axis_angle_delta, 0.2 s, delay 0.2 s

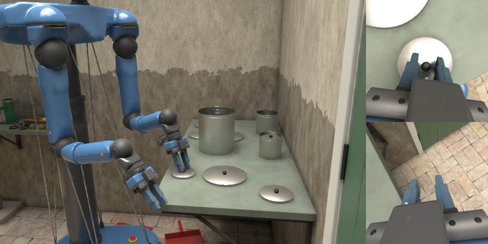R 529 -253 36, 67 -6 -74, -8 -100 0, 30. L 465 48 30, 38 -14 -91, -34 -94 0, 30. Base. Camera 1034 -1028 584, -45 85 -28, 89 46 -3

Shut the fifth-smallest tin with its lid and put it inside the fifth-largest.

right position: 0.0 0.0 0.0
left position: 0.0 0.0 -0.2; rotation: -0.44 -0.90 0.00 0.1; gripper: 0.0
base: 0.0 0.0 0.0
